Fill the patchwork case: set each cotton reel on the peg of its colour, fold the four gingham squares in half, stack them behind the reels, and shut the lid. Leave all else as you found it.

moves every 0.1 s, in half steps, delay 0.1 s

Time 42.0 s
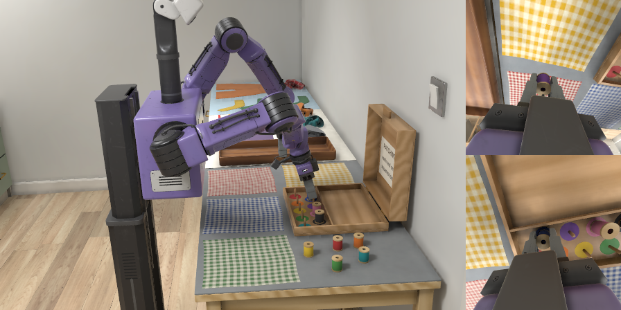C519 R556680652526597500501500400026e523586581 L536663711500600500502500400027e494546675

hold
R500500500
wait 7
R500500500500500500516
hold
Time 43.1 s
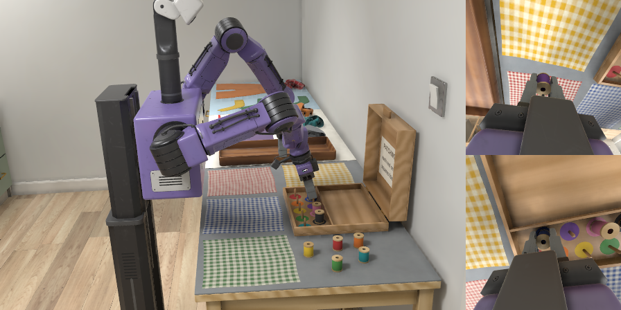C519 R556680652526597500501500400027e523586581 L537664711500600500502500400027e494546675

hold
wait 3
R500494500
R501484498
R501466498 L501500498
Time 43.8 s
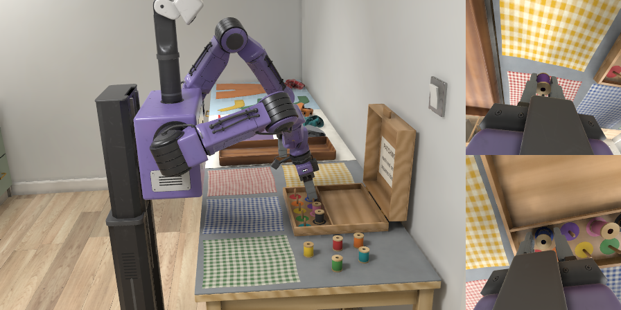C519 R556680652526597500501500400042e523586581 L537664711500600500502500400027e494546675

R500448496 L502500496
R496434480e493458470 L505500487
R493430461499500502500e494456450 L509500473e496498491
R489446432499500506500 L516498454e493496487
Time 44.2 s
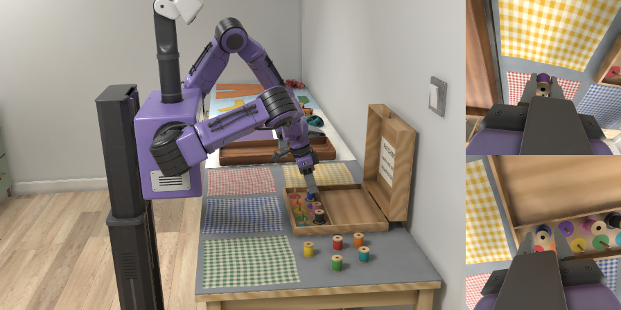C519 R556672651526597500501500400042e522582580 L537664711500600500502500400027e495546675

R489468407500500509500 L523498437e490496488
R486488390501500512500 L526498426e488494492
R485496383500500513500 L529500420e491494496
R484500380500500513500 L527498420500500500500e492496494
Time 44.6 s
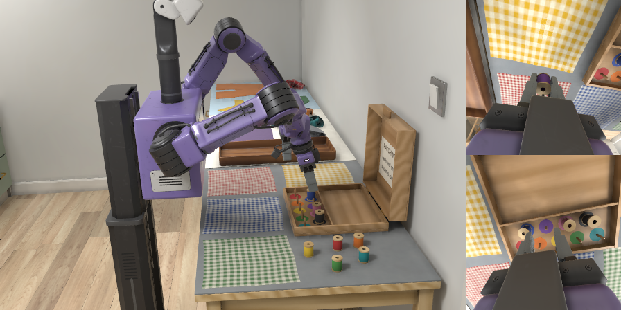C519 R554667635521598501502501400042e522576563 L541664700500600500502500400027e493545673

R484500380498500513500 L529498420e495498497
R484502380498500513500 L529498420e497498501
R484502380498502513500 L528498418e502500505
R482502379498502513500 L529498416e504502500
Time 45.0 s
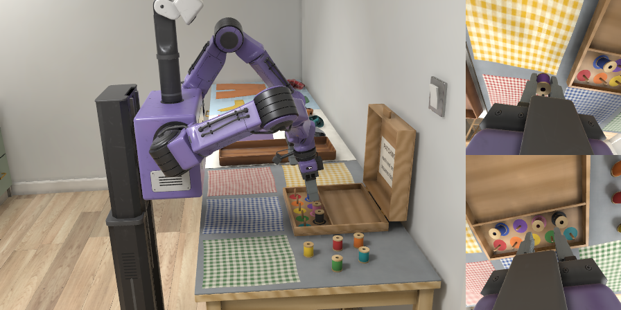C519 R552667617515599501502500400042e519575546 L545663688500600500502500400027e493545672

R482502381498500513500 L526500412e505504494
R479504382498500513500 L523502404e507508490
R477504385499500511500 L522502395e508510488
R473506388499500511500 L519502386e511512488
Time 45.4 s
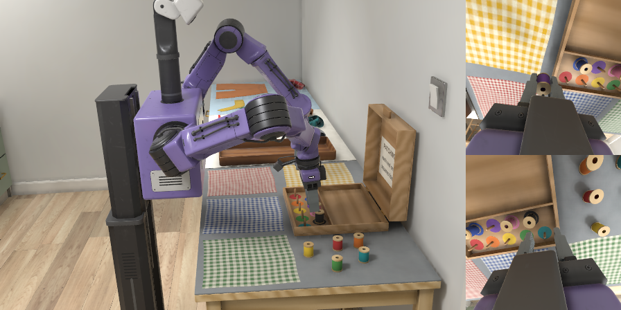C519 R550667601509600500501500400042e515575534 L549663676500600500502500400027e493546671

R473506390500500509500 L519502382e515514488
R473506390500500509500 L517504381e518516487
R474506391498500508500 L517504381e522520487
R473508393498500508500 L516504383e524524488
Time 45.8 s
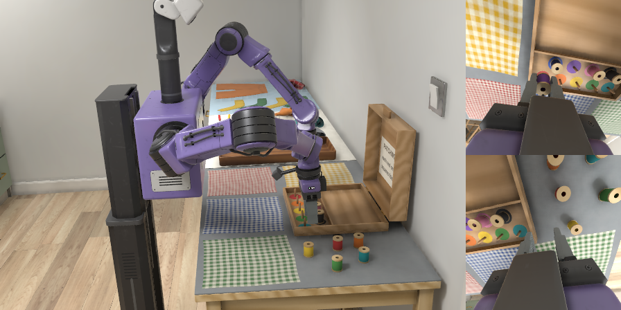C519 R546668584505600501501501400042e506578519 L552664658500600501502501400027e495548669

R474512400498500508500 L515506389e528526489
R479530418 L514512411e530528495
R485550441 L510518436e530526499
R492564467 L506522465e526522506
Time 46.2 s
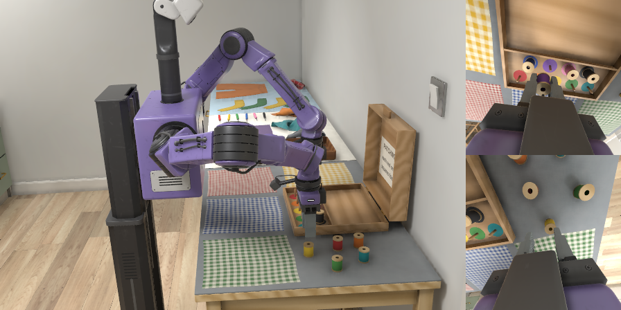C519 R542671568501600501502501400042e495583506 L555665640500600501502501400027e500553667

R496566485 L504524484e521518508
R498558495 L501522494e517514506
R499548497 L501518498e510510503
R498536499 L500512500e507506499
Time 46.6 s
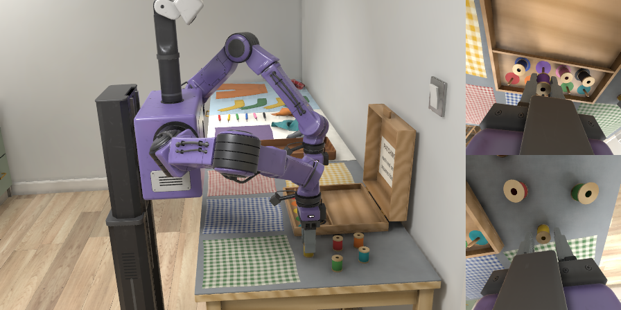C519 R542681567501600500501500400042e497587507 L555669638500600500502500400027e503555668

R498528499 L500510500e505504498
Le503502499
R500508500
hold
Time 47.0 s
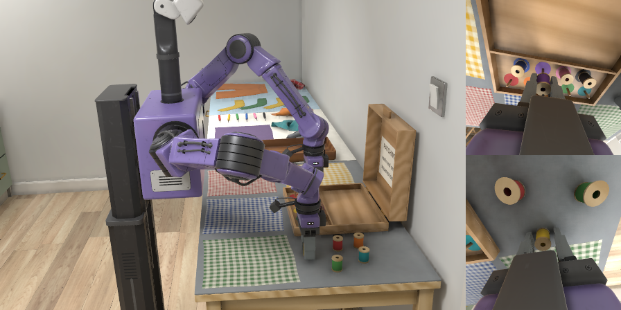C519 R541684566501600500501500400042e498588507 L555670638500600500502500400027e504556668

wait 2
L499502502
L499504502
L499510502
L499512502
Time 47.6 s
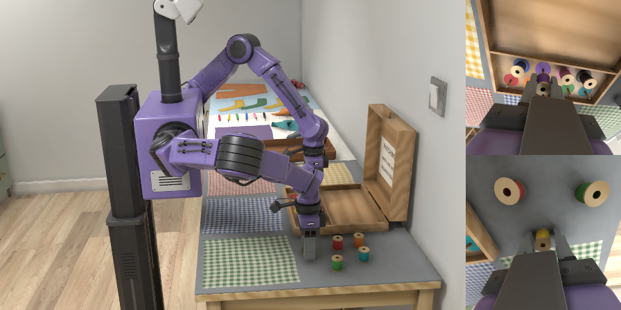C519 R541684566501600500501500400042e498588507 L555671638500600500502500400027e504556668

L499516502
L499516502
L500516500e508510502
L500516500e509510504
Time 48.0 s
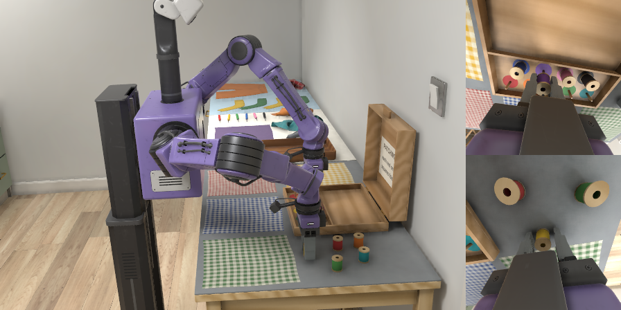C519 R541684566501600500501500400042e498588507 L555673639500600500502500400027e505557667

L500516500e510510507
L500516500e511510505
L500516500e511510505
L500516500e509508504
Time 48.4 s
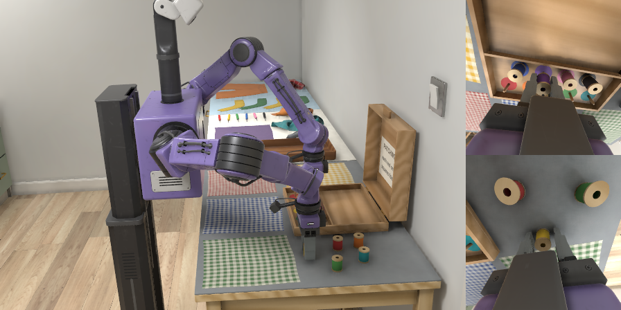C519 R541684566501600500501500400042e498588507 L555675639500600500502500400027e506559668

L500516500e508508502
L500516500e507508499
L500516500e506508496
L500516500e506508496
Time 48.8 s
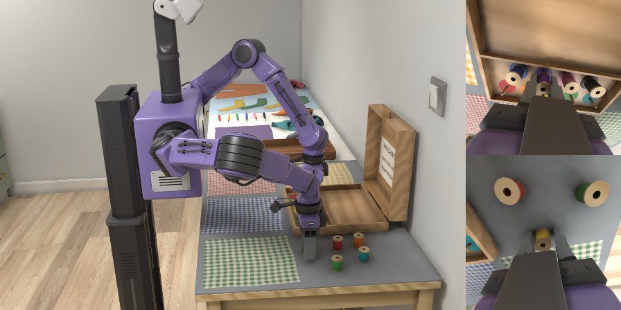C519 R541684566501600500501500400042e498588507 L555678639500600500502500400027e508560668

L500516500e506510496
L499514502e505508498
L499512502e504508497
L500510500e503506499
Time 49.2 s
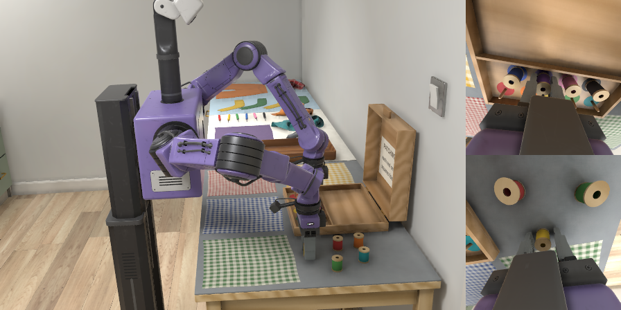C519 R541684566501600500501500400042e498588507 L555681639500600500502500400027e509562668

hold
hold
L500500500
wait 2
R500500500500500500481 L500500500500500500515
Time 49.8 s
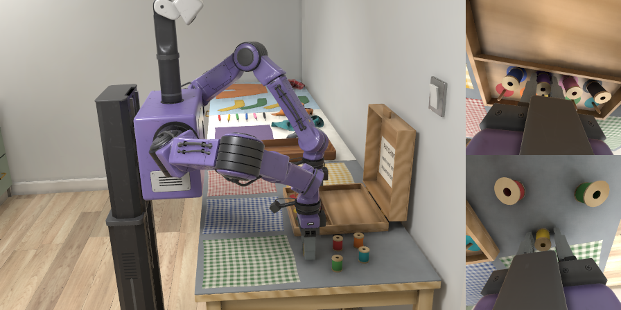C519 R541684566501600500501500400042e498588507 L555681639500600500502500400027e509562668

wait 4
R500500500500500500494
hold
hold
R500492500 L500492500
R500482500 L500480500
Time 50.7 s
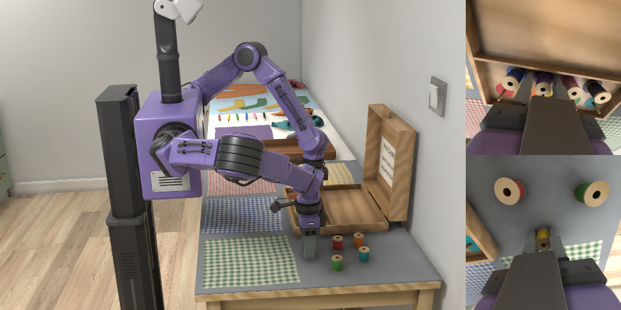C519 R541684566501600500501500400027e498588507 L555681639500600500502500400042e509562668

R499466502499500502500 L500462500
R499450502 L499444502501502498500
R499434506 L496428509500504500500
R499428511501500503500 L494418521500510500500
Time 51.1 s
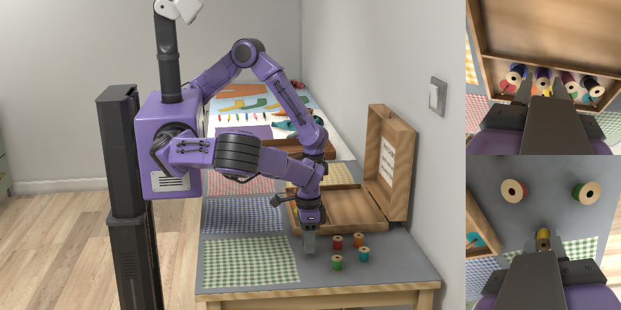C519 R541678567500600500501500400027e496585507 L555674639500600500501500400042e506558669

R499438515 L485430548500520500500
R500454518 L478448574500532500500
R501470521 L473466594500542500500
R502478523 L472476605500546500500
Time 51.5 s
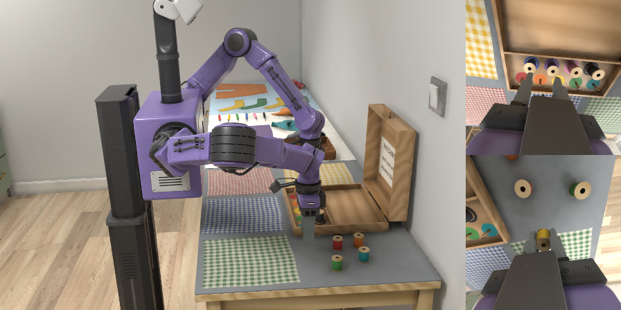C519 R541670569499600500501500400027e495582507 L552665648501600500487500401042e501550679

R503482526e513490513 L470480608500548500500
R502484528e515492514 L469482610502548501500
R501486530 L468482612502550501500
R500488531 L469482610502550501500e461488604
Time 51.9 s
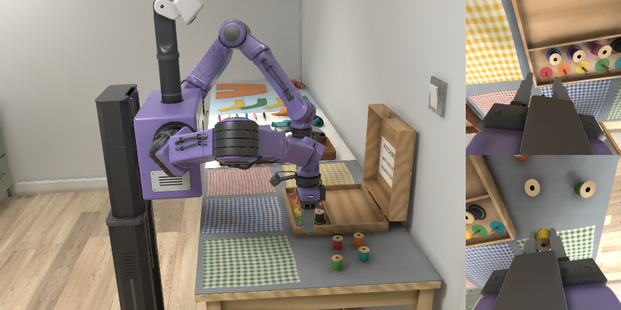C519 R542667573499600500501500400027e497580510 L548662664501600500462500407042e496546693

R502488541 L466484604502548501500
R503488557 L466484595502548501500
R502492580 L463486582502548501500
R504494598e559478574 L463488573502548501500
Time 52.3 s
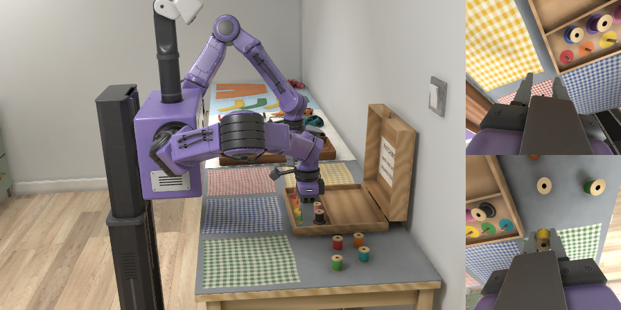C519 R542665581499600500501500400027e502577515 L543659680501600500440501420042e489545708

R502498611e562482585 L462490566501548503500
R503500618e561486591 L461490563499548502500
R502500620e557490596 L462490562500548500500
R502500620e551492599 L462488562500548500500
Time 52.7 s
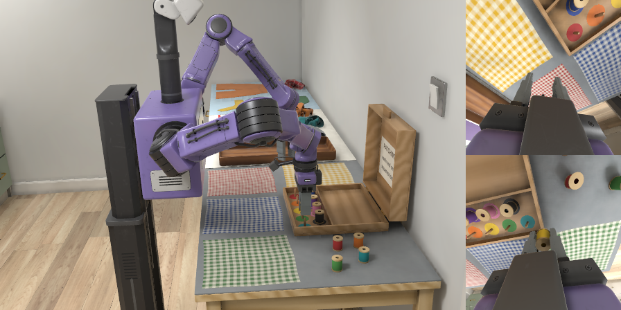C519 R543665598499600500501500400027e512574529 L537657690501600500421500438042e482546719

R502500620e545496601 L462490562502550501500
R501500617e539500600 L460490558501548503500e438530574
R501500601e530502587 L461492547500544504500e438578619
R501500583e523504570 L469494538499534502500e439644657
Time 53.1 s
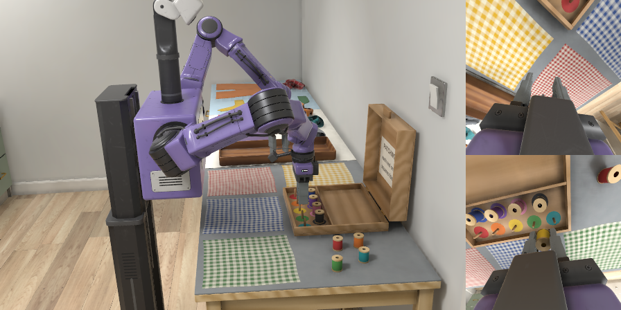C519 R543665614499600500501500400027e517573541 L532656698500600500409500458042e474548727

R501498570e518504558 L478494531500528500500e445702667
R500500563e514506552 L486494533501524498500e450736643
R502504559e512508551 L486494538504526497500e452748604
R503510555e512512551 L482494540504530497500
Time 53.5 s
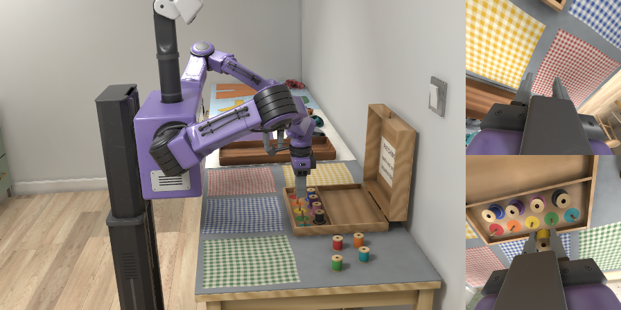C519 R543665625499600500501500400027e520574551 L527655703499600499404499473042e465573751

R502516541e511512541 L480494539504530497500
R500520527e508514529 L478494534501530498500e463660506
R500522513e507512517 L480496526501526498500
R500520504e505512507 L482498522502520501500
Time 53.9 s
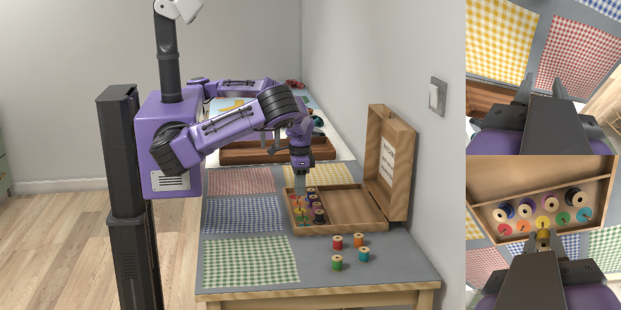C519 R543668632499600500501500400027e522576559 L524654709501600499400501491042e457611759

R500516500 L486498515502516501500
R500512500 L490498511502512501500e487512500
R500508500 Le493500501
L496498503
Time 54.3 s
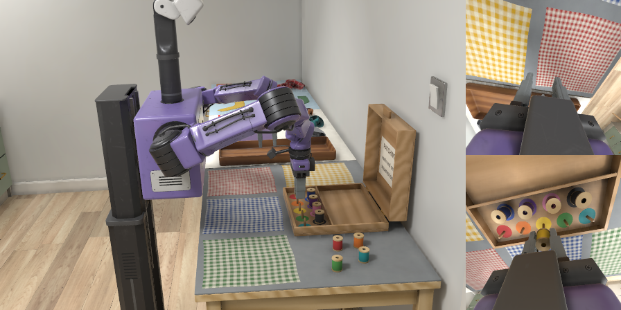C519 R543670632499600500501500400027e523577559 L523654711501600500400501498042e455616758

hold
hold
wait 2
R500502500
R498504499
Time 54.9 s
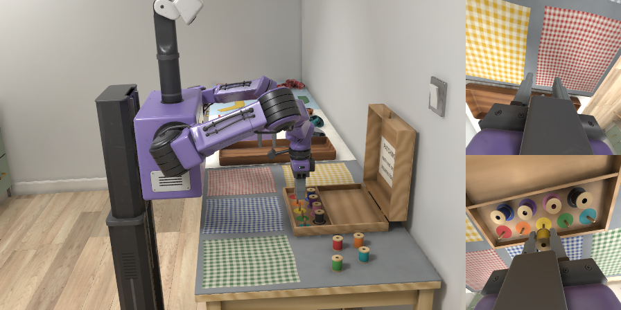C519 R543670632499600500501500400027e523578559 L522654711501600500400501499042e455615758

R498508499499500497500
R496512498
R498514499
R498516499
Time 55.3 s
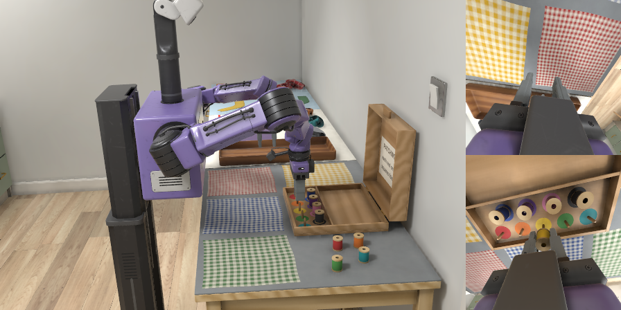C519 R543672632500600500501500400027e523578560 L522654711501600500400501499042e455615758

R498516499
R500516500
R500516500
R501516498
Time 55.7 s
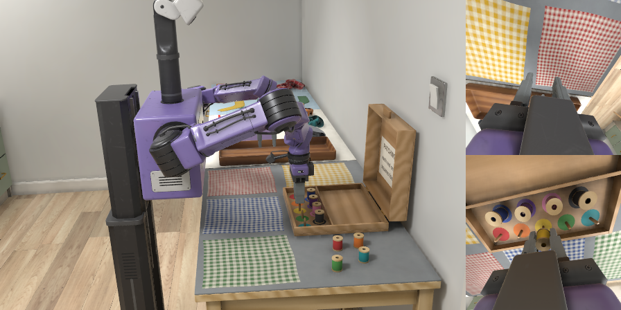C519 R543674632500600500501500400027e523579561 L522653711501600500400501499042e455615758

R501516498
R501516498
R500516500
R500516500
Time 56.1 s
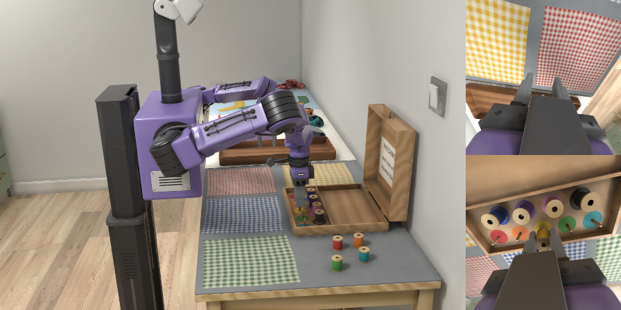C519 R543677631500600500501500400027e523580561 L522653711501600500400501499042e455615758

R499516502
R500516500
R498516499
R498516499e505514498
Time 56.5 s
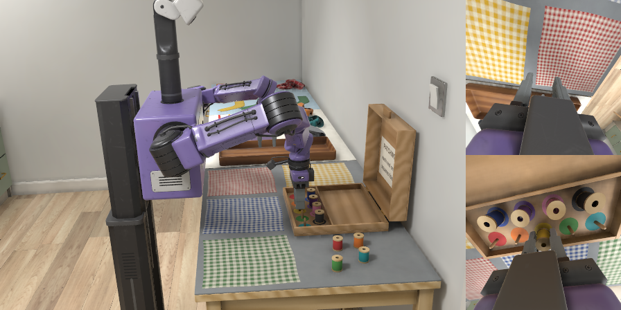C519 R543679631500600500501500400027e524581562 L522653711501600500400501499042e455615758

R498516499
R500512500
hold
R500504500
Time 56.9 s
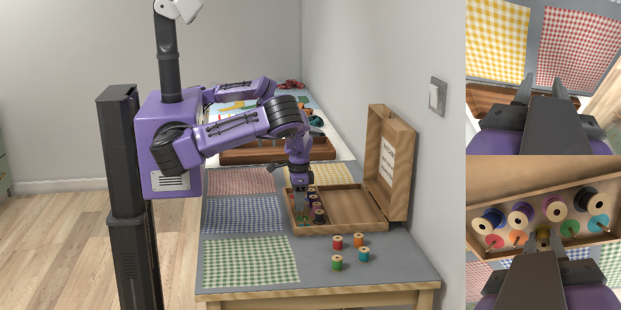C519 R543681631500600500501500400027e525583562 L522653711501600500400501499042e455615758

hold
hold
hold
R500500500500500500515 L500500500
hold
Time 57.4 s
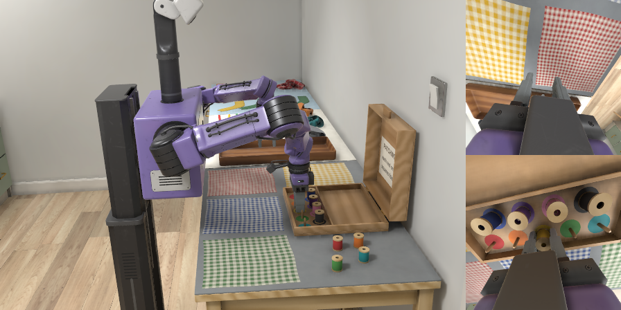C519 R543682631500600500501500400028e525583562 L522654711501600500400501499042e455615758

hold
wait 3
R500492500
R500480500
R500462500
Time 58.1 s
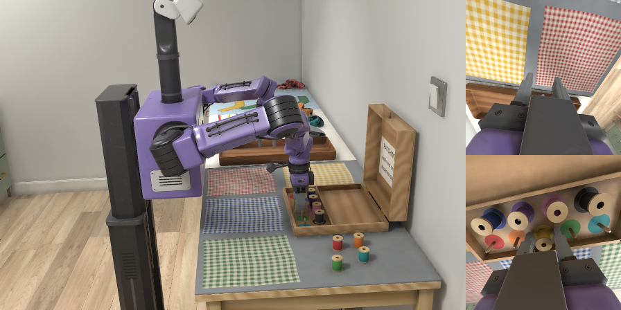C519 R543681631500600500501500400042e525583562 L522654711501600500400501499042e455615758

R502446496
R505430487e485464472
R508424471e481462457
R518440442e482472437
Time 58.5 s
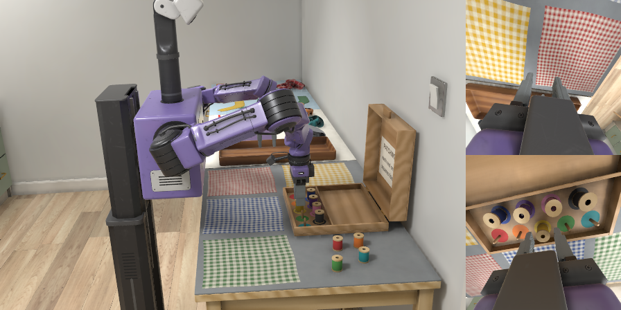C519 R543672630501600500501500400042e523578559 L522654711501600500400501499042e455615758

R527464415e481484421
R535486395e481498412
R539498387e480508407
R539502383
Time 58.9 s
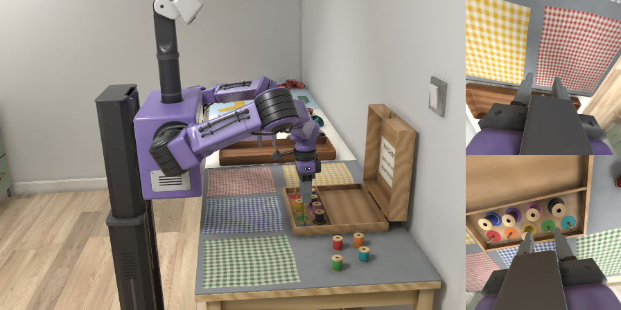C519 R548667616501600500501500400042e520576546 L522654711501600500400501499042e455616758

R539502383
R540502381
R540502381e467516419
R540502381e465520422
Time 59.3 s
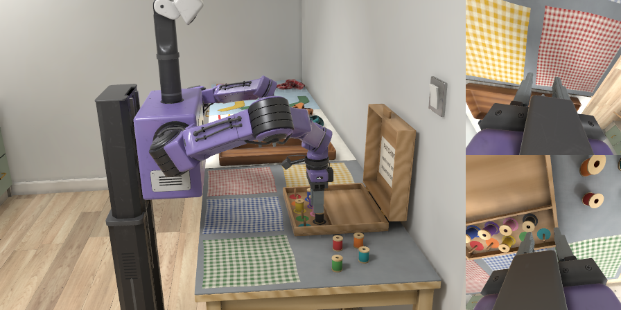C519 R554668600500600500501500400042e517577536 L522654711501600500400501499042e455616758

R539502383e464522426
R537506387e465522436
R535510395500502500500e468524444
R529528416
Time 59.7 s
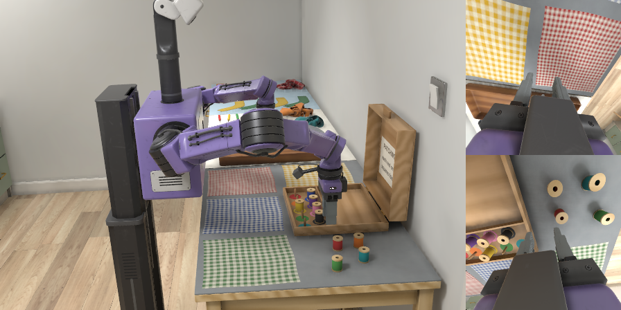C519 R560668581500600500501500400042e510581522 L522654711501600500400501499042e455616758

R521548441
R510562467
R505566487
R502558496
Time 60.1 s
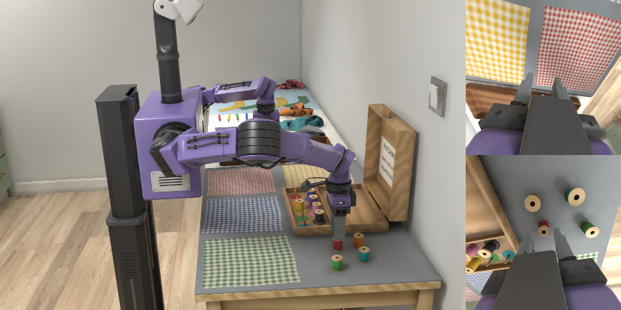C519 R563675573500600501501501400042e509584519 L522654711501600500400501499042e455616758

R498550499
R500536500e508520502
R500526500
hold
